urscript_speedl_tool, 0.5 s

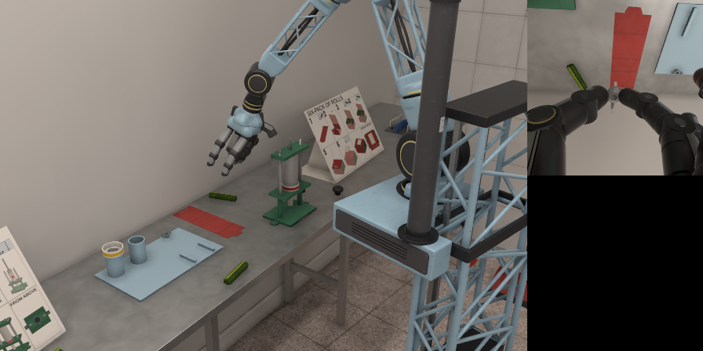R -88 698 1658, -26 95 16, -61 -3 -80, 10, tips 0 -20 176, 30 95 176, 0 14 178, -30 96 176. Base. Camera 1729, -1 42 91, 100 1 0

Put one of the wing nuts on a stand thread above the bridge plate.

speedl(in_tool([0.029, -0.242, -0.144, 0.17, 0.33, 1.06]), a=5)
rq_move(255)
set_thumb([0.000, 0.000, 0.000])
set_index([0.000, 0.000, 0.000])
set_middle([0.000, 0.000, 0.000])
set_ring([0.000, 0.000, 0.000])
set_base([0.000, 0.000, 0.000])
